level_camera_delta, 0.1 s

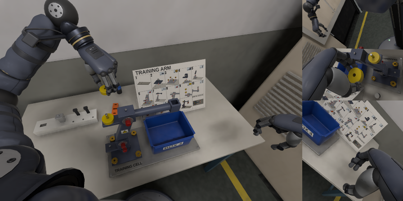R 390 407 188, 0 100 0, -43 0 90, 41, tips 15 18 124, 23 75 125, 6 75 126, -10 40 66, -21 39 60. L -155 295 318, -3 100 0, -84 -2 54, 31, tips 14 -22 124, 24 -68 126, 6 -68 125, -10 -43 56, -22 -42 51. Base. Head 19 48. Camera 649, 0 75 66, 100 0 0

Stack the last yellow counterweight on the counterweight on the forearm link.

R500500500500500500499t501500500m500500500r500500501l500500500 L506505450499515500485t504472491i497517495m500512496r500500500l501500500 B500500500 E500500
